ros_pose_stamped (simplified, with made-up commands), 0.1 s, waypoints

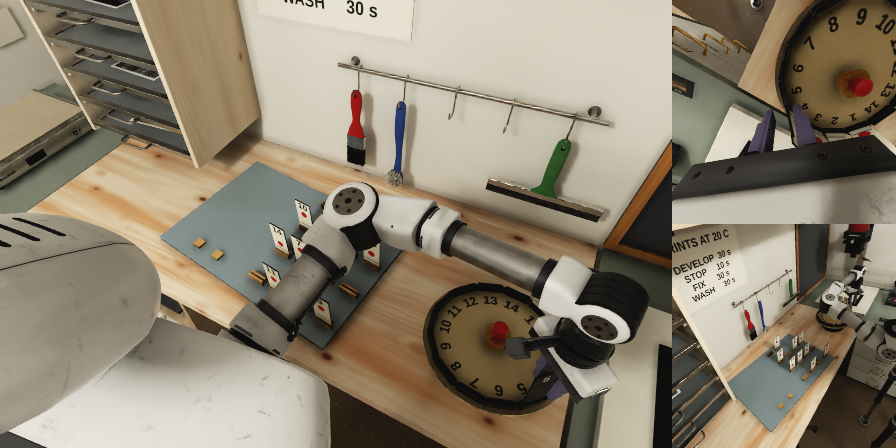R 459 -462 176, 1 0 -100, 82 58 0, 26. Base. Camera 119 -261 844, 63 25 -74, 31 -95 -5
pose: {position: {x: 0.4595, y: -0.4619, z: 0.1757}, orientation: {x: 0.461, y: 0.887, z: 0.001, w: 0.003}}
gripper: {position: 0.0257}
base: {forward: 0.0000, left: 0.0000, turn_left: 0.000}

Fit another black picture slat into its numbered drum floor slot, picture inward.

pose: {position: {x: 0.4595, y: -0.4619, z: 0.2157}, orientation: {x: 0.463, y: 0.886, z: -0.001, w: 0.004}}
base: {forward: 0.0003, left: -0.0001, turn_left: 0.000}
